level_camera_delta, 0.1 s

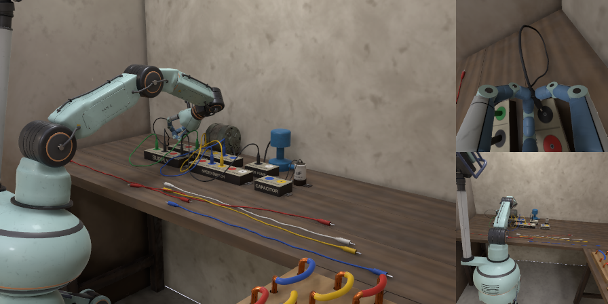R -220 482 2048, -65 60 46, 73 67 16, 6, tips 0 -10 131, 11 8 132, -10 -1 130. Base. Camera 560, 0 26 96, 100 1 0

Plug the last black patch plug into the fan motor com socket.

R500501501500500500494t500504498i491492494m508502496 B500500500
